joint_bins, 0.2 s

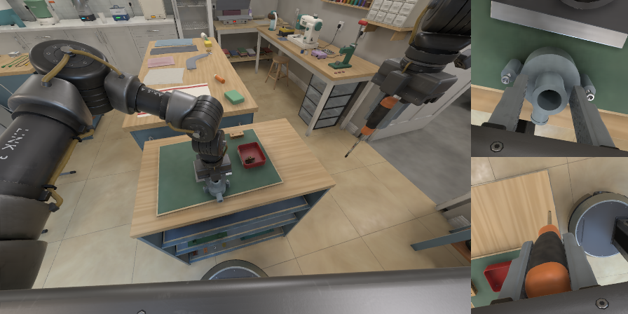R joints 154 40 -139 112 -75 41 -137, 439 -371 329, 0 -2 -100, -97 -23 0, 29. L joints 103 7 -110 112 -68 5 27, 435 56 65, 0 0 -100, 23 -97 0, 44. Torso joints 736. Base. Head -2 50. Camera 127 -3 568, 65 -3 -76, -4 -100 0

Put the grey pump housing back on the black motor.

128 128 128 128 128 128 128 0 128 128 128 128 128 128 129 10 128 128 128 128 128 128
